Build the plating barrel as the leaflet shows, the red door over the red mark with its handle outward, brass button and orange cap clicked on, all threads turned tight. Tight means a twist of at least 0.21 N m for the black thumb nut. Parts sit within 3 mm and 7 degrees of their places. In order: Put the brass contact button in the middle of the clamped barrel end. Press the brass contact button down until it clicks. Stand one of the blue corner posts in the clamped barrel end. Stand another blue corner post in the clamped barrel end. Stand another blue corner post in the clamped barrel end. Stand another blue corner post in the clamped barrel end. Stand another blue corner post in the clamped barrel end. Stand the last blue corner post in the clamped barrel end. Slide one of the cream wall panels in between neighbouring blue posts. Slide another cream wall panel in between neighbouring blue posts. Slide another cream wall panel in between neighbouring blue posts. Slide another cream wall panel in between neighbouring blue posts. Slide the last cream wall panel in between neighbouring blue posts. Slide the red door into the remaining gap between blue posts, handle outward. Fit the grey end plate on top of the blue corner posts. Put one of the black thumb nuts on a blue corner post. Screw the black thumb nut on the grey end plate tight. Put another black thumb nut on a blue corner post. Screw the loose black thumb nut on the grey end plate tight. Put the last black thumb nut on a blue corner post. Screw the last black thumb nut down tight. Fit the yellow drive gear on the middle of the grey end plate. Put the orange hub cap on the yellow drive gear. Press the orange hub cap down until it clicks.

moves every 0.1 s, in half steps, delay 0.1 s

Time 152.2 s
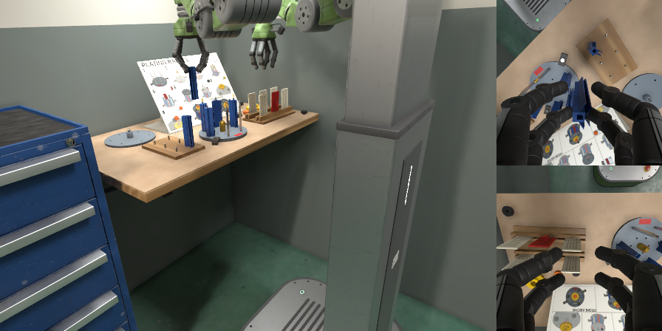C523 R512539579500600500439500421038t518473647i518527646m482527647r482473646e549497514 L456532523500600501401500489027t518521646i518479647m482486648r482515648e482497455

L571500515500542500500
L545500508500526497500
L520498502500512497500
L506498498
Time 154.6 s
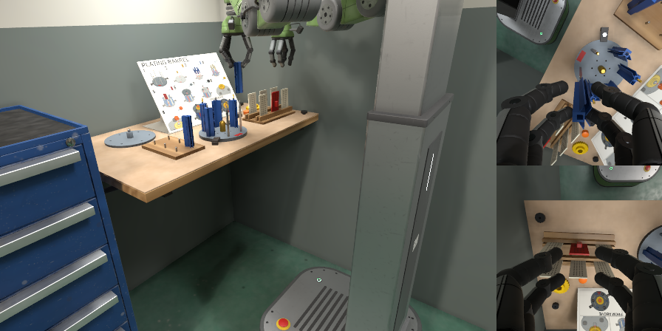C523 R531539594499600500439499421038t518473647i518527646m482527647r482473646e567497529 L488532541500600501401500516027t518521646i518479647m482486648r482515648e507497471

hold
L500504497
L502510499
L500508497
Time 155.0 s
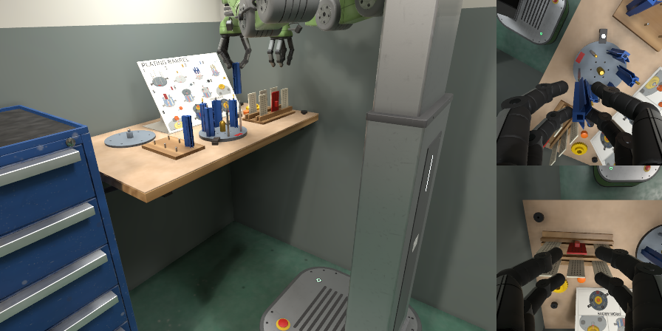C523 R530538593500600500439500421038t518473647i518527646m482527647r482473646e567497529 L487533540501600501401501516027t518521646i518479647m482486648r482515648e507498471

hold
R500498497
hold
L499500496
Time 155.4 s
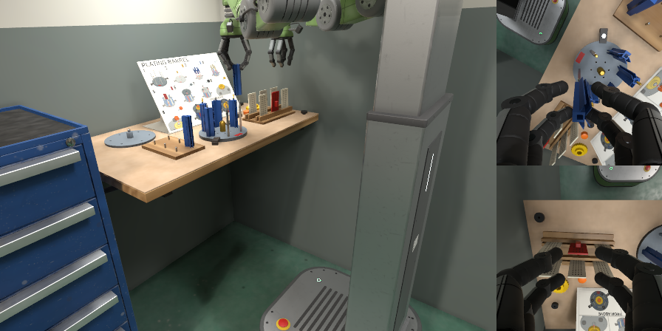C523 R530539594500600500439500421038t518473647i518527646m482527647r482473646e567497529 L487534540501600501401500516027t518521646i518479647m482486648r482515648e507499470

L502510496
L502520496e502512496
L503524495500500503500e502510493
L501524494e502510493
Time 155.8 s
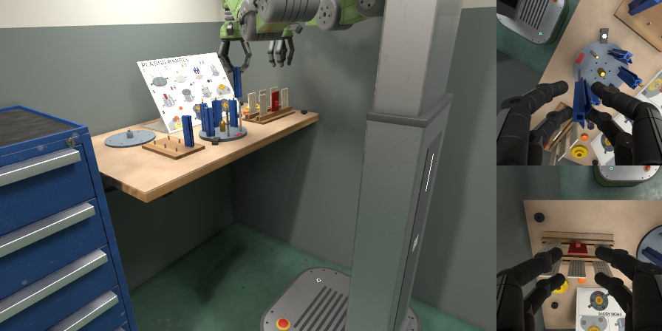C523 R530539594500600500439500421038t518473647i518527646m482527647r482473646e567497529 L487537540500600501401500516027t518521646i518479647m482486648r482515648e507500470

L501520494e501510494
L499518496e499508496
L500510497
hold
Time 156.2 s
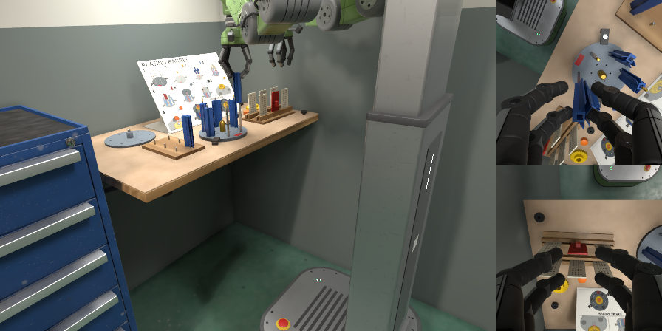C523 R530539594500600500439500421038t518473647i518527646m482527647r482473646e567497529 L487541540499600501401499516027t518521646i518479647m482486648r482515648e508502468

hold
hold
hold
L500516497
L500534497
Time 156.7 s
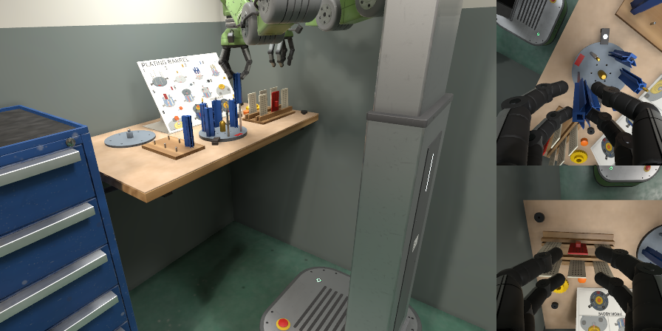C523 R530539594500600500439500421038t518473647i518527646m482527647r482473646e567497529 L487541540499600501401499516027t518521646i518479647m482486648r482515648e508502468

L499548496
L500554497
L502564496
L500570497
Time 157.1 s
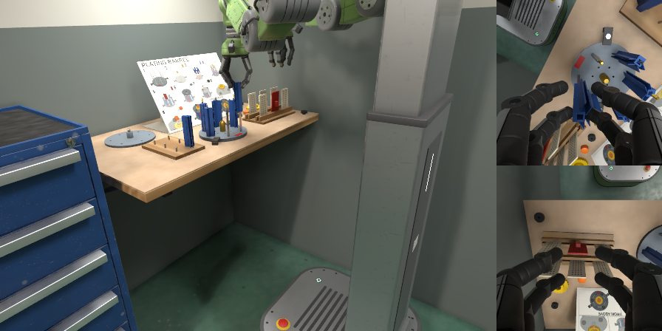C523 R530539594500600500439500421038t518473647i518527646m482527647r482473646e567497529 L487551540500600500401500516027t518521646i518479647m482486648r482515648e508507467

L501570494
L501562494
L501548494
L499534493
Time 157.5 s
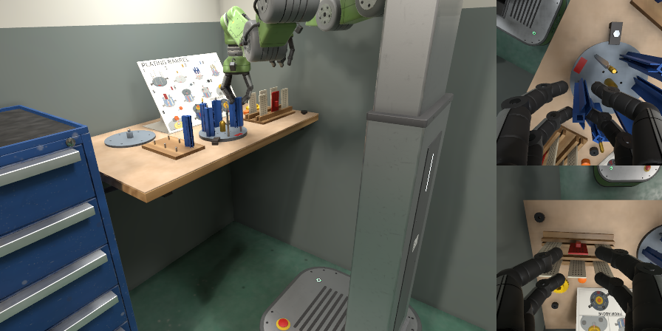C523 R530539594500600500439500421038t518473647i518527646m482527647r482473646e567497529 L487564540500600501401500516027t518521646i518479647m482486648r482515648e509512466

L499518493
hold
hold
hold
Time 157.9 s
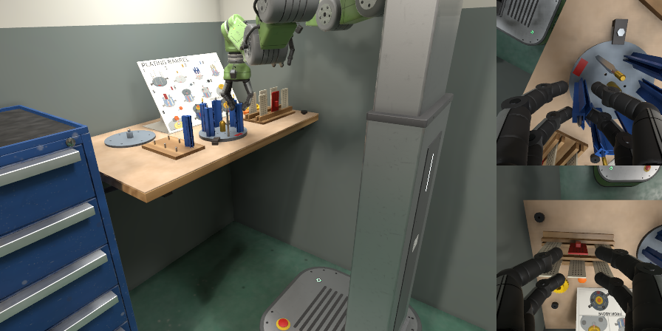C523 R530539594500600500439500421038t518473647i518527646m482527647r482473646e567497529 L487569540499600501401499516027t518521646i518479647m482486648r482514648e509514465

Lm500507498r500494498
Lm500502499r500498499
Lt500501500m500499500r500501500
Lt500502500i500498500m500499500r500501500
Lt500503500i500497500m500498500r500502500
Lt500503500i500496500m500498500r500503500
